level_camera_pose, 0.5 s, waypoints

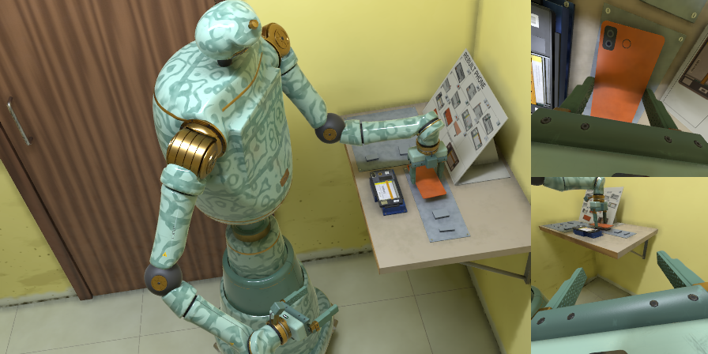R -49 1374 992, 76 7 65, 64 -24 -73, 110. L 320 1425 1468, 0 100 0, 99 0 16, 75. Base. Camera 2285, -9 68 73, 99 14 0
R488843498576507565564476427110 L580856617500600500599500516075 B500500500

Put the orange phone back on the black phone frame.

L553849613500600501600500509074
